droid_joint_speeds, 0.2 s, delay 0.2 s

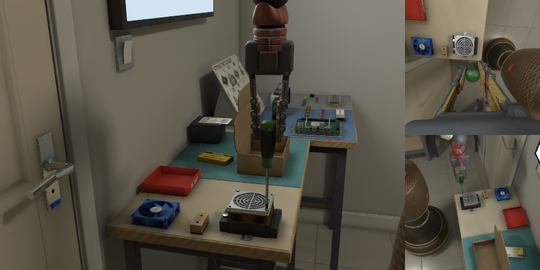R joints 0 -3 25 114 0 44 -114, 459 3 251, 0 0 -100, -92 -40 0, 31. Torso joints 253. Camera 104 754 506, 54 -78 -30, -83 -56 -3

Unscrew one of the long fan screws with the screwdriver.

[0.00, -0.04, -0.01, 0.00, -0.02, 0.03, 1.44, 0.85, 0.001]
